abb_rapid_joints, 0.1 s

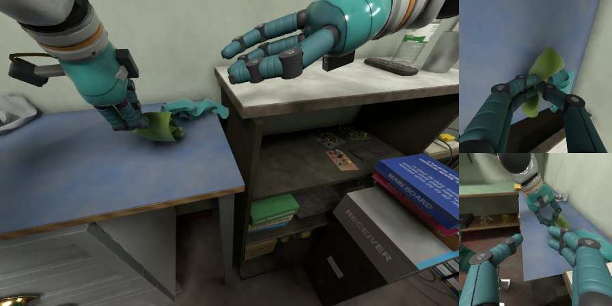R joints 65 62 -65 107 144 -37 12, 413 -12 1007, -6 94 -35, 100 8 5, 40, tips 0 -29 145, 12 28 147, -12 28 147. L joints 70 56 -70 121 46 -88 -85, 472 175 906, 50 12 -86, 84 21 51, 0, tips 0 9 145, 12 -3 146, -12 -3 147. Torso joints 487. Base. Head 0 40. Camera 193 0 1053, 77 0 -64, 0 -100 0
T_ROB_R: MoveAbsJ [64.5,61.7,-65.2,106.7,143.7,-36.9,12.1], vmax, fine, tool0;
T_ROB_R: g_MoveTo 39.7;
T_ROB_R: Set_thumb [0.0,-28.9,145.1];
T_ROB_R: Set_index [11.5,27.9,146.8];
T_ROB_R: Set_middle [-11.5,27.9,146.7];
T_ROB_L: MoveAbsJ [70.3,55.7,-70.2,121.3,46.2,-87.9,-84.8], vmax, fine, tool0;
T_ROB_L: g_MoveTo 0.0;
T_ROB_L: Set_thumb [0.0,8.9,145.4];
T_ROB_L: Set_index [11.5,-3.2,145.9];
T_ROB_L: Set_middle [-11.5,-3.3,146.6];
Set_torso [486.7];
Set_base [0.0,0.0,0.0];
Set_head [0.0,40.0];

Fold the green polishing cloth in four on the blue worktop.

T_ROB_R: g_MoveTo 39.6;
T_ROB_R: Set_thumb [0.0,-29.0,145.1];
T_ROB_R: Set_index [11.5,27.5,146.7];
T_ROB_R: Set_middle [-11.5,28.4,146.6];
T_ROB_L: MoveAbsJ [69.7,55.7,-70.6,122.0,44.9,-87.9,-84.0], vmax, fine, tool0;
T_ROB_L: Set_thumb [0.0,-12.4,134.0];
T_ROB_L: Set_index [11.5,11.3,138.5];
T_ROB_L: Set_middle [-11.5,13.2,138.0];
